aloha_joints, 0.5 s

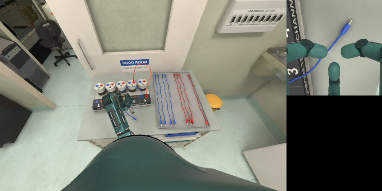R joints -18 15 106 -40 -95 -147, 478 30 967, -4 -21 -98, -85 53 -8, 24, tips 0 -20 136, 17 10 137, -18 10 137. Torso joints 765. Base. Head -8 54. Camera 102 -10 1650, 58 -8 -81, -14 -99 0
[-0.321, 0.270, 1.852, -0.692, -1.657, -2.562, 0.16, 0.000, -0.020, 0.136, 0.017, 0.010, 0.137, -0.018, 0.010, 0.137, 0.765, 0.000, 0.000, 0.000, -0.144, 0.950]

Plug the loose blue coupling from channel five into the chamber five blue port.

[-0.305, 0.306, 1.692, -0.523, -1.623, -2.806, 0.16, 0.000, -0.020, 0.136, 0.017, 0.010, 0.137, -0.018, 0.011, 0.137, 0.765, 0.000, 0.000, 0.000, -0.144, 0.950]
